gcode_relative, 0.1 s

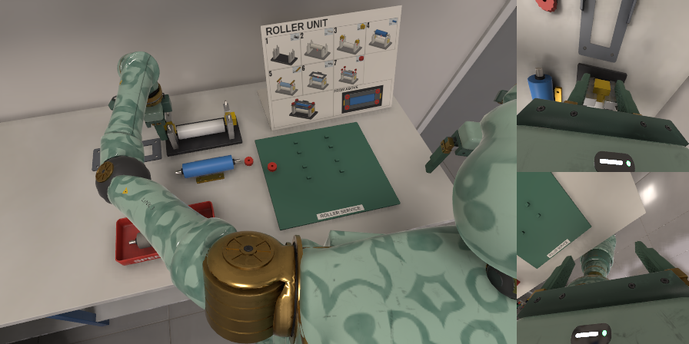R 350 -176 1067, 0 0 -100, -9 -100 0, 110. L 527 539 926, 0 0 -100, 96 29 0, 46. Base. Camera -5 225 1584, 52 3 -85, 7 -100 0

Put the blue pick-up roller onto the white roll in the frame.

T2 G91 G1 X-0.5 Y0.0 Z16.8
